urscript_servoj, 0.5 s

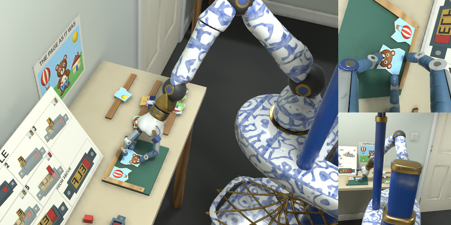R joints -14 44 36 116 35 -4 -14, 392 428 32, 15 57 -81, 94 16 29, 52, tips 0 -34 146, 30 17 146, -30 17 146. Torso joints 502. Camera -217 1093 1164, 41 -56 -72, -78 -63 5
servoj([-0.2511, 0.7605, 0.6349, 2.0291, 0.6176, -0.0735, -0.2526])
rq_move(162)
set_thumb([0.000, -0.034, 0.146])
set_index([0.030, 0.017, 0.146])
set_middle([-0.030, 0.017, 0.146])
set_torso([0.502])

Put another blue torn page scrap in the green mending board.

servoj([-0.3496, 0.7695, 0.5614, 1.9511, 0.6432, -0.0288, -0.2393])
rq_move(161)
set_thumb([0.000, -0.034, 0.147])
